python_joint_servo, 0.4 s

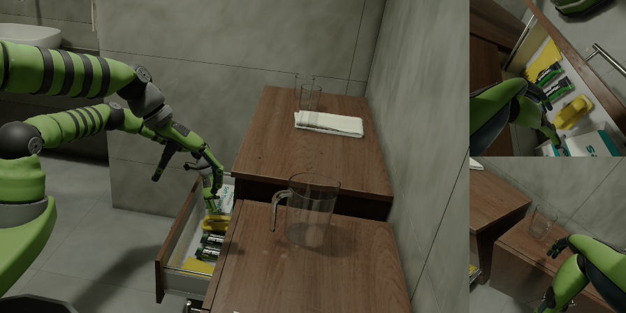R joints -32 31 16 93 -59 57 72, 581 96 664, 0 0 -100, 100 0 0, 118, tips 15 -28 141, 23 110 144, 6 110 144. L joints 83 76 61 64 -57 48 -125, 535 760 153, 35 40 -85, -20 91 35, 52, tips 15 -8 146, 23 -75 144, 6 -74 144. Torso joints 308. Camera 804 -680 1169, -13 87 -47, 98 18 7
right.servo_j([-0.559, 0.545, 0.276, 1.617, -1.035, 0.996, 1.261])
right.gripper.move(0.118)
right.move_thumb(0.015, -0.028, 0.141)
right.move_index(0.023, 0.110, 0.144)
right.move_middle(0.006, 0.110, 0.144)
left.servo_j([1.443, 1.334, 1.068, 1.116, -0.989, 0.840, -2.175])
left.gripper.move(0.052)
left.move_thumb(0.015, -0.008, 0.146)
left.move_index(0.023, -0.075, 0.144)
left.move_middle(0.006, -0.074, 0.144)
torso.move(0.308)

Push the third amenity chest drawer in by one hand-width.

right.servo_j([-0.560, 0.545, 0.275, 1.618, -1.036, 0.994, 1.262])
left.servo_j([1.654, 1.191, 1.195, 1.362, -0.901, 0.921, -2.206])
left.move_thumb(0.015, -0.007, 0.146)
